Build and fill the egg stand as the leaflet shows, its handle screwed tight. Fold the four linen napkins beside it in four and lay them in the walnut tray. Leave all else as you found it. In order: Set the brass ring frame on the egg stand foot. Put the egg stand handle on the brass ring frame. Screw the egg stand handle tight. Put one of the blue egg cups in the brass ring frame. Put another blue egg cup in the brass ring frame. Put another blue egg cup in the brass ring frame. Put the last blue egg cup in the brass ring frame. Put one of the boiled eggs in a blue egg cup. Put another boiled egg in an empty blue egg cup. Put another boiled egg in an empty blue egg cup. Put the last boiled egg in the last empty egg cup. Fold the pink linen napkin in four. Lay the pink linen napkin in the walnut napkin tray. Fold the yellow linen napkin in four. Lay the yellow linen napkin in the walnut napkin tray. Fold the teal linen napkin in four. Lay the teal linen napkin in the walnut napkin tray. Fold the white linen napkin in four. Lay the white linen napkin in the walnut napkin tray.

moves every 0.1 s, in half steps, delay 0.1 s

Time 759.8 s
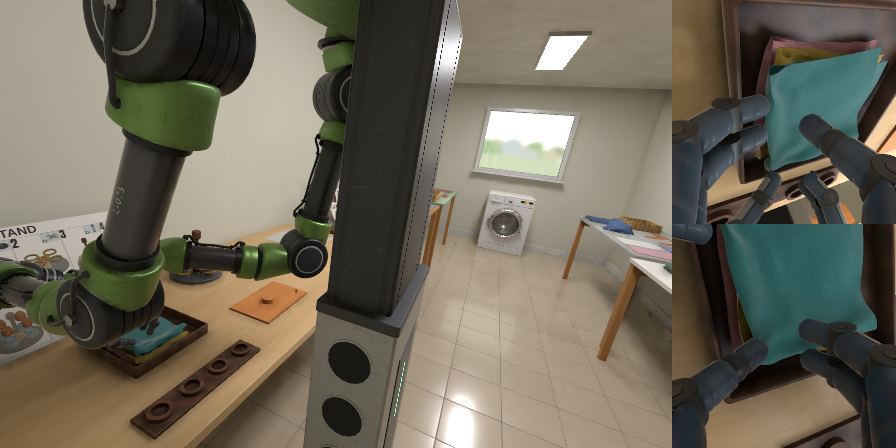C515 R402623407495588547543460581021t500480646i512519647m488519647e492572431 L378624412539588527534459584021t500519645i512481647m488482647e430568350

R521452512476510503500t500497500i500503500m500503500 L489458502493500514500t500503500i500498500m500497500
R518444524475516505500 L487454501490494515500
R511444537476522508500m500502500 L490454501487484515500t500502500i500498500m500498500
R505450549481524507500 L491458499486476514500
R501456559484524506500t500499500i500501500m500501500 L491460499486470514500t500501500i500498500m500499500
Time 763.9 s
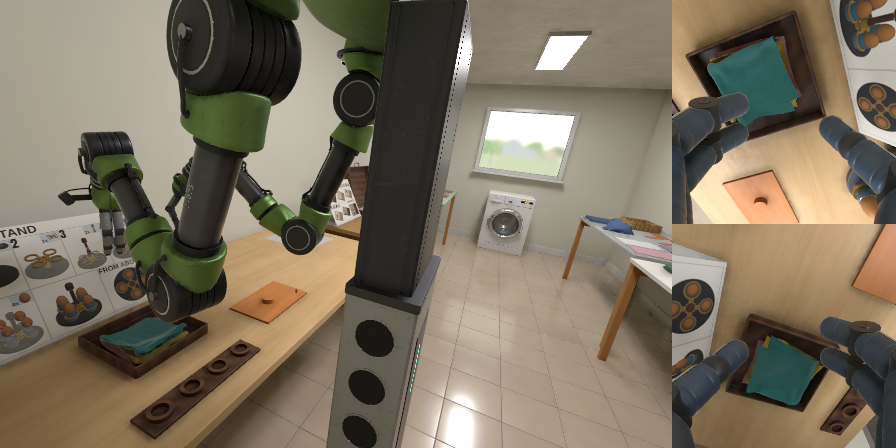C515 R403577478500600500600500502049t500466646i512533647m488533647e490569462 L379577427500600500435500576049t500534646i512468647m488468647e449569372

B490449499
B489445499
B489442499
B489439500
B488436500
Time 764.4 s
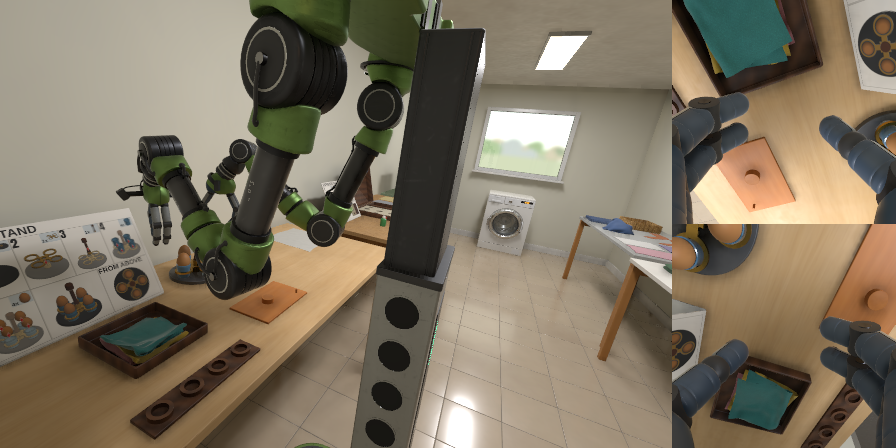C515 R419577501500600500600500502049t500466646i512533647m488533647e506569484 L395577450500600500435500576049t500534646i512468647m488468647e465569395

B487434499
B487432499
B487429499
B486427499
B486426499
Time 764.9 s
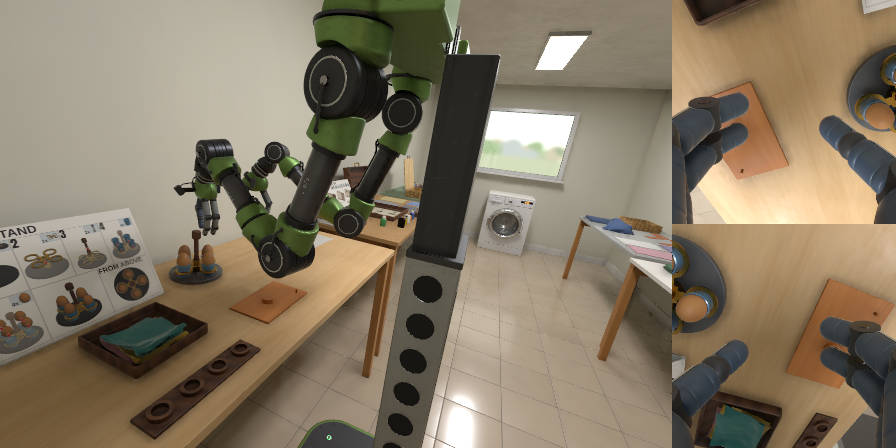C515 R440577530500600500600500502049t500466646i512533647m488533647e527569513 L416577479500600500436500576049t500534646i512468647m488468647e485569423

B486425499
B486424499
B485424499
B485424499
B485423499
